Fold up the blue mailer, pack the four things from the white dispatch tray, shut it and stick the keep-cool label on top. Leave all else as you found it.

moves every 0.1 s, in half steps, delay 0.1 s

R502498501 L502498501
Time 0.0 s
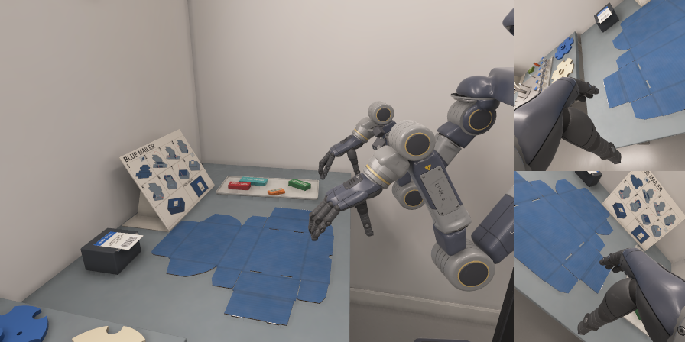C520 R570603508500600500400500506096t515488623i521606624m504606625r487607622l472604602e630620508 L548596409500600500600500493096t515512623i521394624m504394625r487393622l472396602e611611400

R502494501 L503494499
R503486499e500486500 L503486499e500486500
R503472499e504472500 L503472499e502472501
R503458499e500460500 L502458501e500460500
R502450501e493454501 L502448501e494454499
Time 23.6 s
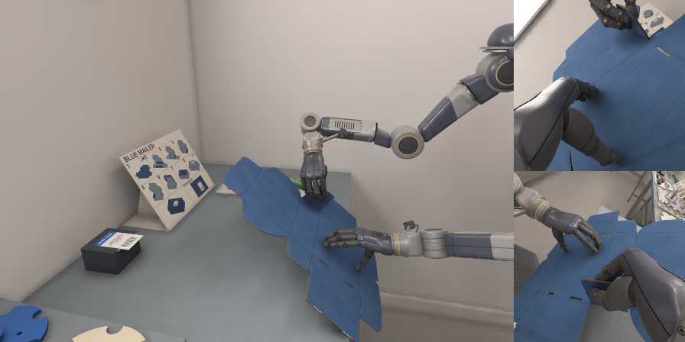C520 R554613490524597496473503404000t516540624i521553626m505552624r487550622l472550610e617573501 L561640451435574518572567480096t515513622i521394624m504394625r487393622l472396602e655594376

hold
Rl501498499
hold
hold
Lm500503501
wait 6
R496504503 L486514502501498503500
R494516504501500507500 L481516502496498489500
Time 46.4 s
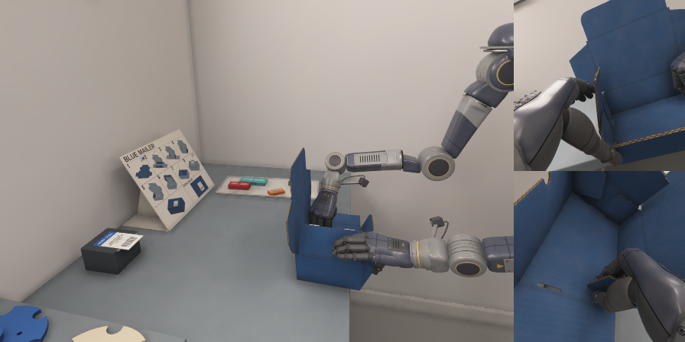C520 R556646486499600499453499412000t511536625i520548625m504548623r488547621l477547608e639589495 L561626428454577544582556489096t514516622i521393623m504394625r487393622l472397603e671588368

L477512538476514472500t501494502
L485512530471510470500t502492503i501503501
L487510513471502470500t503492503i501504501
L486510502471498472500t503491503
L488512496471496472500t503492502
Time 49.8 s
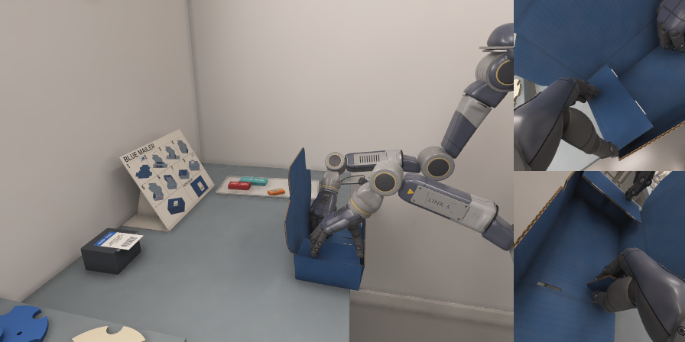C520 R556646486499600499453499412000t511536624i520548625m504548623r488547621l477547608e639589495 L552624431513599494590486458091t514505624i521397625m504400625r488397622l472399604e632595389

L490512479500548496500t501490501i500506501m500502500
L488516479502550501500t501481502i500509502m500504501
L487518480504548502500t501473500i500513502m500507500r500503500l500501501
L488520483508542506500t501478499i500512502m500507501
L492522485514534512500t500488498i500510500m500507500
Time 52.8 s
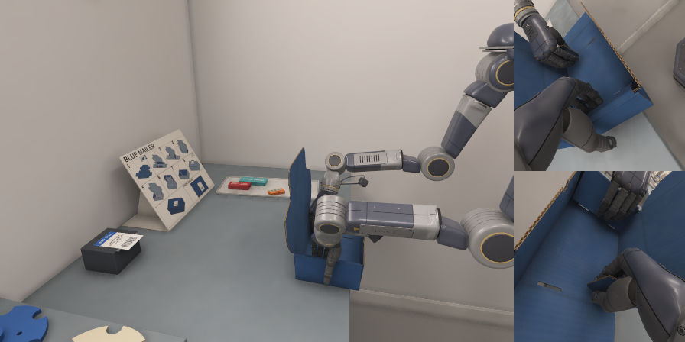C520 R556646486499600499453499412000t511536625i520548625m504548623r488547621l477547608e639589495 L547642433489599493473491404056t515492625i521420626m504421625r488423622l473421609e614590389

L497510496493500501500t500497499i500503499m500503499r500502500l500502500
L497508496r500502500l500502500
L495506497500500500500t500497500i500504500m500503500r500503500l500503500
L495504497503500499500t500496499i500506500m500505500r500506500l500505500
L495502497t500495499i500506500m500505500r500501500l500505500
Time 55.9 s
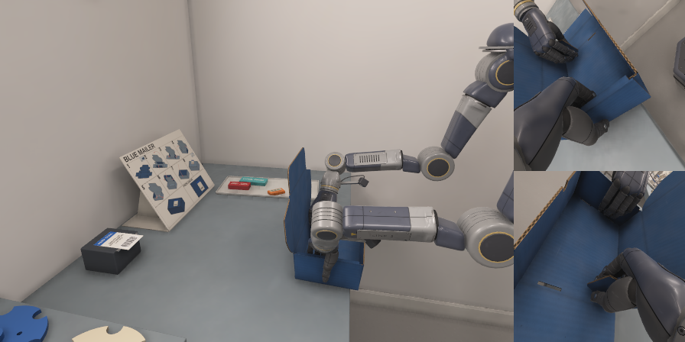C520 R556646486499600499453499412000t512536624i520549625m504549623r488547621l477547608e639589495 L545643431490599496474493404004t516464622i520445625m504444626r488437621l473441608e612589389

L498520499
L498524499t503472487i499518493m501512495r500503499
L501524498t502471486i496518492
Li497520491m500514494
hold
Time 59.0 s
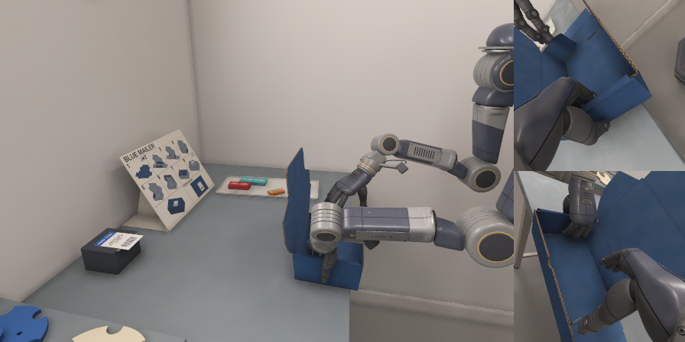C520 R571621473491600499406491467096t515488623i521605624m504606625r488607622l472604602e674596488 L545644432490599496474493404003t518464623i522446626m506445626r488440620l473441608e612589389

R520506470496554507500l500501500
R513518475497536505500
R504530482499516502500 L504512497
R498544490
R496552494
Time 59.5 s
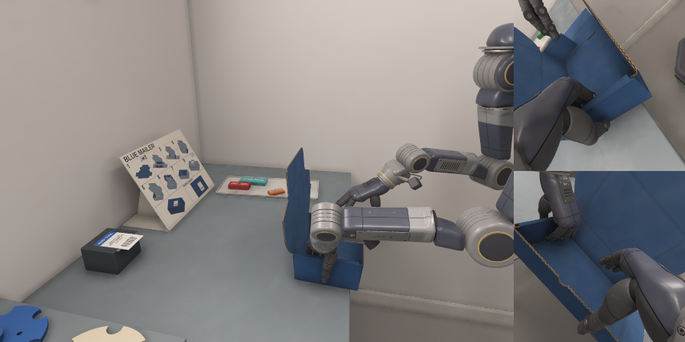C520 R574626466486599500401486499096t515488623i521605624m504606625r488607622l472604602e680595489 L545644432490599496474493404003t518464623i522446626m506445626r488440620l473441608e612589389

R494554495
R494554495
R493550496 L504510497
R494544499
R496540500
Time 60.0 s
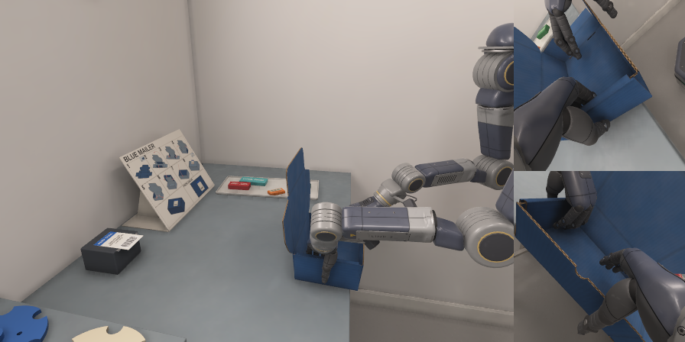C520 R572640465487599500401487499096t515488623i521605624m504606625r488607622l472605602e680595489 L545644432490599496474493404003t518464623i522446626m506445626r488440620l473441608e612589389

R497538501
R497538501
R497536501
R497522501
hold
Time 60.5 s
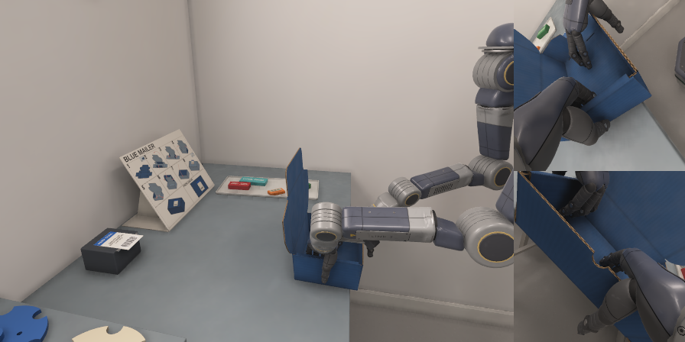C520 R571649465484599500401484499096t515488623i521605624m504606624r488607622l472605602e679595489 L545644432489599496474493404003t517464623i522446626m506446626r488440620l473441608e612589389

Rm500500502
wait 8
Rt500501500m500501502
hold
Rt500502500
hold
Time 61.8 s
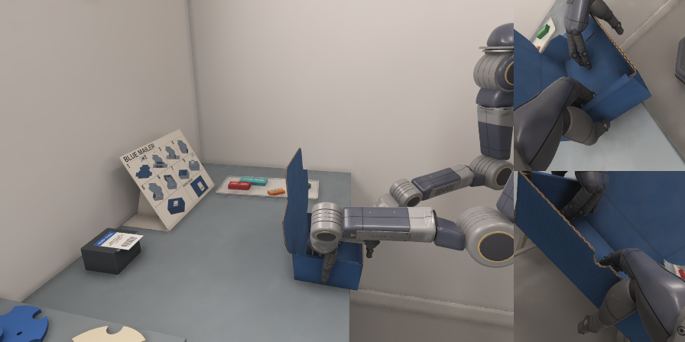C520 R571649465483598501402483499096t515489623i521606624m504606626r488607622l472605602e679595489 L545644432489599496474493404003t517464623i522446626m506446626r488440620l473441608e612589389

Rt500499500
hold
hold
Rm499502500
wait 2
L500506500
Rm500501501 L497502501t501477491i497516493m498511495
L497502501t500483494i498513495m498509496r500499501l500499500
Lt500487496i499511496m499508496
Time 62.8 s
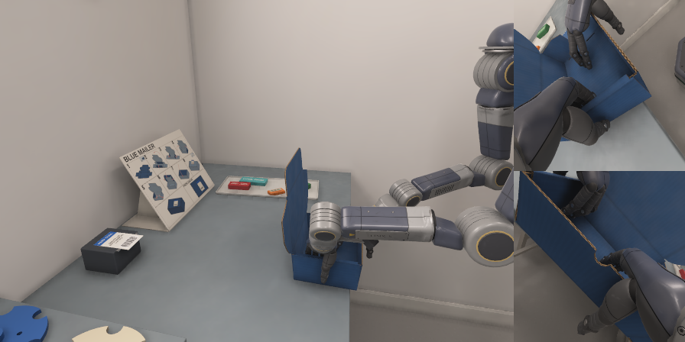C520 R571649465483599501401483499096t515488623i521606624m504609625r488607622l472605602e679595489 L544644432490599496474493404004t517465623i520446626m504446626r488440620l473441608e611588389

Rm500498501 Lt500490497i500509497m501507497
Rm500497501 Lt500491497i499507497m501506497l499499501
Lt500492498i499506498
Rm500496502 Lt500493498i500505498m500505498
Rm500496502 Lt500494498m500504498l500501500
R505514503498502490500m500495502 Lt500495498i499504498
R504512502496502485500 Lr500499500
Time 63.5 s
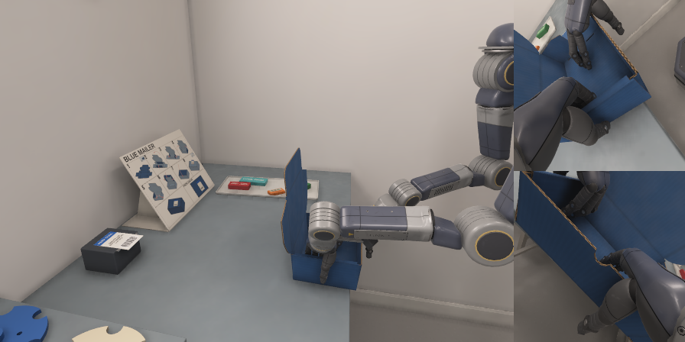C520 R571649465484599500401484499096t515488623i521606624m504609625r488607622l472605602e679595489 L544644432490599495474493404005t516467623i521446626m504446626r488439621l472440609e611588389

R504512502496500480500m500494502 L500502500l500501500
R504512502496500480500m500494502 Li500504499
R503512504496500480500m501493502 Lt499494499
R503514504497500479500 Ll500501500
R504514502496500480500m501492503
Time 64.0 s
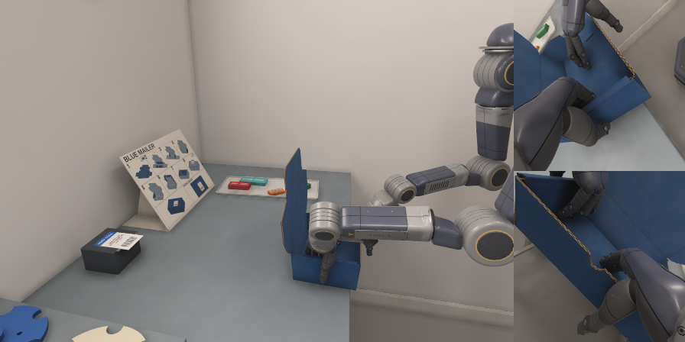C520 R570647465492600498400492500096t515488623i521606624m504609624r488607622l472605602e675596489 L544644432490599495474493404006t516467623i521447626m504446626r488438621l472441609e611588389

hold
Rm501492503 Ll500501500
Rm501492503
Rm501491503
hold
Rt499501500m501491502
Rm501491502
Rt499502500
R508520502t500502500m501491502
Rt500503500m501491502
Rt500503501m501490502
hold
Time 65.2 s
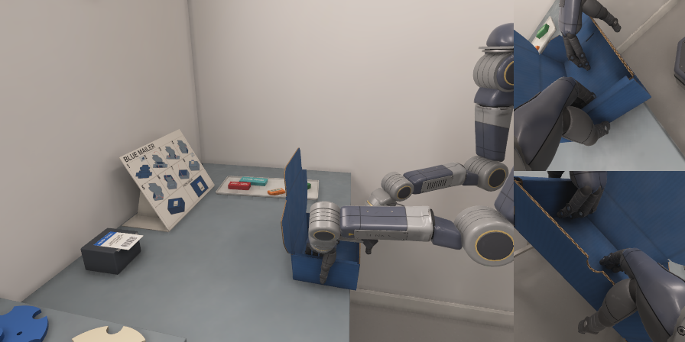C520 R570647465493600497400493500096t515490623i521606624m504607625r488607622l472605602e675596489 L544644432490599495474493404006t516467624i521447626m504446626r488438621l472443609e611588389

Lm500503499l500501500
Rt500502500
hold
Rm501490502
Rt501500500
hold
hold
hold
Rm501489502
Rm501489503
Rt499501500
hold
hold
hold
Rm500489502
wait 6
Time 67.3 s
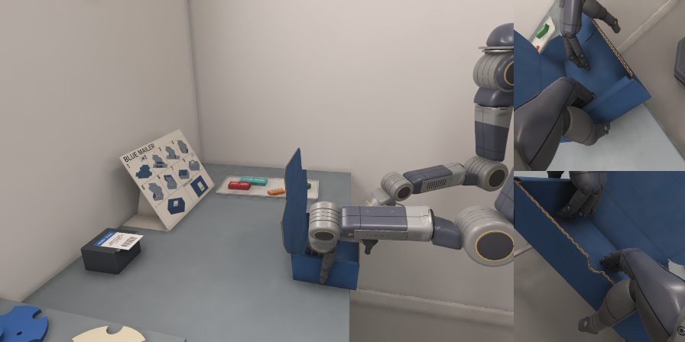C520 R570647465493600497400493500096t516491623i521606624m504607625r488607622l472605602e674596489 L544644432490599495474493404006t516467624i521446626m504446626r488438621l473444609e611588389

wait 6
Rm501489502
hold
hold
L499498502
L497494501
hold
hold
Rm501489503
L499496502
hold
hold
hold
Lt501485495i499507497m500505498l500501500
Lt503473489i499514494m501508496r500502500
L499498502t504466483i498518492m501511495r500503499l500502499
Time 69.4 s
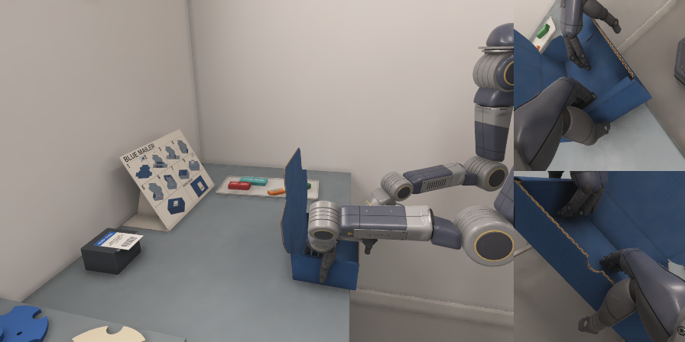C520 R570647465493600497400493500096t516492623i521606624m504607625r488607622l472605602e674596489 L544643432490599495474493404005t516466624i521447625m504446626r488439621l473444609e611588389

L499504502l500502499
Rm501489502 L501512503t503466483i496520491m500512494r500503499
L504518502
Rm501488502 L504524500
L502524501t503467484m501513493
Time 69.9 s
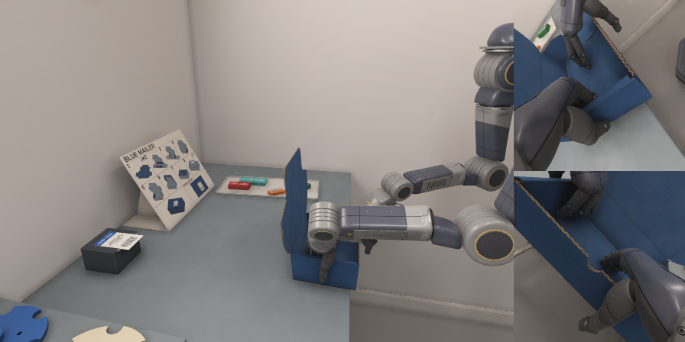C520 R570647465494600497400494500096t516492623i521606624m504608625r488607622l472605602e674596489 L544644432489599496474493404003t516466623i522448626m504447626r488443620l473446608e610588389

hold
hold
Rm501486502
hold
hold
hold
hold
Rm501485502
hold
hold
hold
hold
Rm501484502
hold
hold
hold
hold
hold
Rm501483502
hold
hold
hold
hold
hold
Rm501482502
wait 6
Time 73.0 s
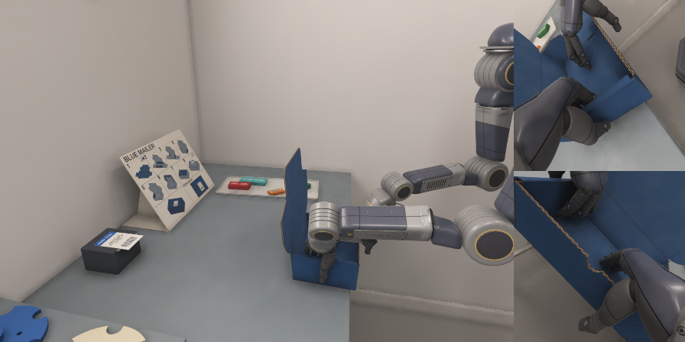C520 R570647465494600497400494500096t515492623i521606624m504606625r488607622l472605602e674596489 L543644432489599496474493404003t517466623i522448626m506447626r488443620l473446608e610588389

hold
Rm500483502
hold
L502524501
L502526501t502471487i497517492m499511495
Lt500487496i499507497m499505498
L503526499t500501500i500499500m500499500
Lt500501500i500497500m500498500r500498500l500498500
Lt500502500i500496500m501496500r500496500l500496500
Rt501500500m500485502 Lt501502499i500494500m501495500r500495500l500495500
Rm500485503 Lt500503500i500488501m500492500r500495501l500492500
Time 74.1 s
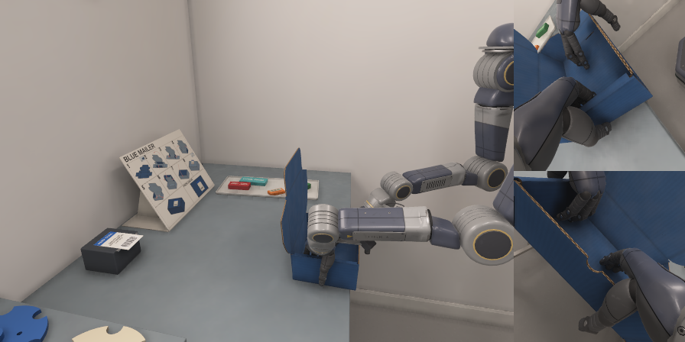C520 R570647465494600497400494499096t516492623i521606624m504605625r488607622l472605602e674596489 L543646433490599496474493404008t517470624i522448624m506445626r488440620l473443608e610588390

Lt499503500i500487501r500498501l500493501
Lt498500501i499486502m498493501r500500501
Rt499501500m500486502 Lt499497501i499486503m498494501
Lt499496500i498486503m497494501
Rm501487502 Li498486504r500500501
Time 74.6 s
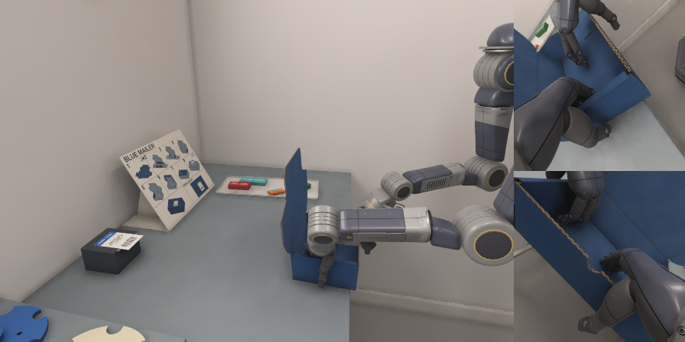C520 R570647465493600497400493499096t516492623i521606624m504605626r488607622l472605602e674596489 L543646432490599496474493404016t515472624i521442623m505439624r488438621l473436609e610588389

Lt500502500i499482503m498492501r500496501l500496500
L504510502t500508500i499476503m498487501r500491500l500491500
Rm501488502 L504508502i499474502m499487500
L505506503i500476501m499490500
L505506503i500480501m501500500
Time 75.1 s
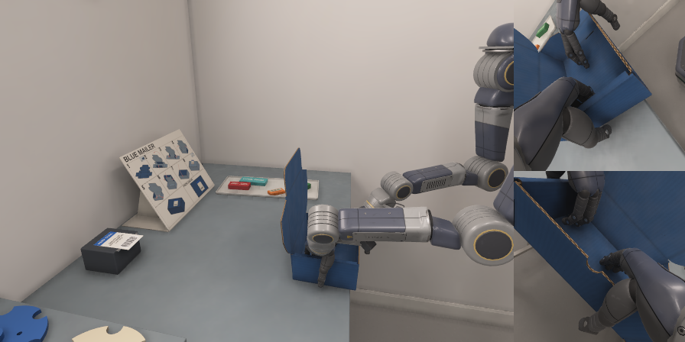C520 R570647465493600497400493500096t516492623i521606624m504605626r488607622l472605602e674596489 L543645432490599496474493404031t515475624i519431624m502426625r488431621l473428609e610588389

Rm500489502 L505504503t500501500m502505500
L504502500i500493501
L504502500i501500500
Rm500490502 Li501505500
Li501508500
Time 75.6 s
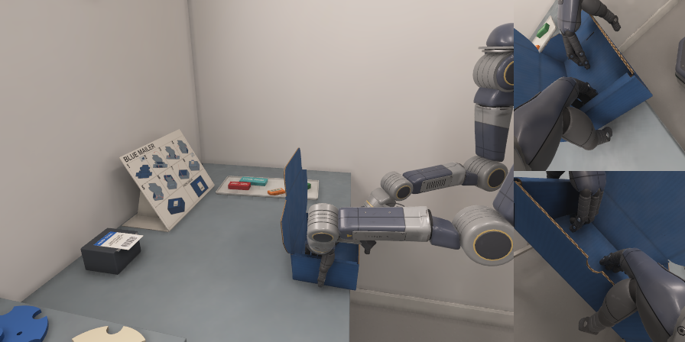C520 R570647465493600497400493500096t516492623i521606624m504605626r488607622l472605602e674596489 L543645432490599496474493404041t515477624i519414626m504428625r488429621l473427609e610588389

Li501510500
Rm500491502 Li502511500
Li502510500
Li501508500
Rm500491502 Li500507500
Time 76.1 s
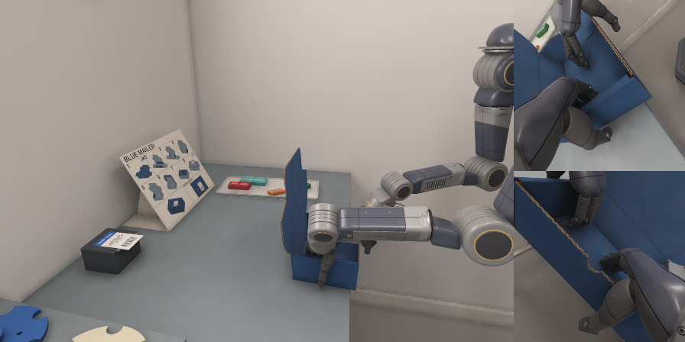C520 R570647465493600497400493499096t516492623i521606624m504605625r488607622l472605602e674596489 L544645432490599496474493404035t515478624i522426626m504428625r488429621l473427609e610588389

hold
Rm500492502
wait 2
Li500501499
Li500500499
Rm500493502
Li499498500
hold
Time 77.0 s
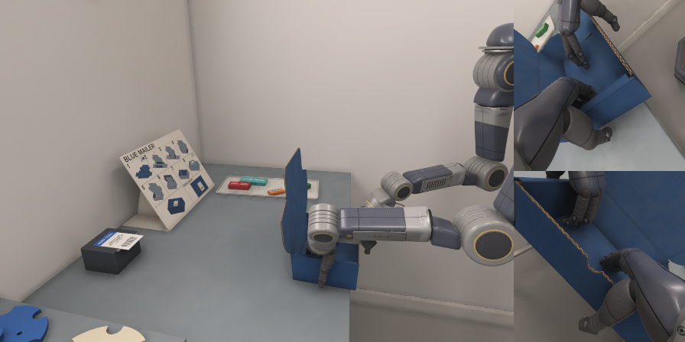C520 R570647465494600497400494500096t516492623i521606624m504605625r488607622l472605602e674596489 L544645432490599495474493404033t515477624i521431625m504428625r488429621l473427609e610588389

Li499498500
Rm500494502
Li500498501
hold
Li501499501
Li501498500
hold
Rm501494502
hold
Rm501495502
hold
Rm500495502
Li500498501
hold
Rm500495502
hold
hold
hold
Li500498500
hold
Rm500496502
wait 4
